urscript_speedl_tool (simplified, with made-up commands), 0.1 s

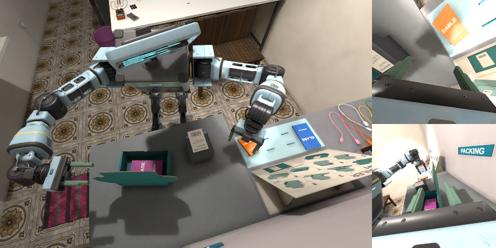R -372 605 146, 99 11 2, 2 0 -100, 50. L 222 737 301, -10 98 -19, 85 -1 -52, 105. Base. Camera 862, -4 87 49, 100 4 0

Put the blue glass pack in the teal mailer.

right: speedl(in_tool([0.000, 0.000, 0.000, 0.00, 0.00, 0.00]), a=5)
right: rq_move(138)
left: speedl(in_tool([0.193, 0.224, -0.041, -0.20, 0.06, -0.58]), a=5)
left: rq_move(12)
set_base([0.000, 0.000, 0.00])
